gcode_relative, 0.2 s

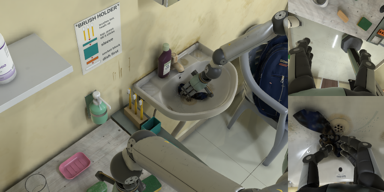R 617 -345 20, 44 -10 -89, 23 97 0, 21, tips 0 -18 142, 23 20 146, 0 21 146, -23 20 145. L 460 446 338, 0 0 -100, 0 -100 0, 126, tips 0 76 145, 23 -74 147, 0 -74 147, -23 -74 147. Base. Camera 233 755 1259, 34 -57 -75, -85 -53 1

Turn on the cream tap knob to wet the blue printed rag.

T1 G91 G1 X0.0 Y0.0 Z0.0 A0.0 B0.0 C0.0 S24.2
T1 M100 (thumb) 0.0 -5.6 2.0
T1 M100 (index) 0.0 2.6 1.2
T1 M100 (middle) 0.0 1.9 1.1
T1 M100 (ring) 0.0 2.1 0.4
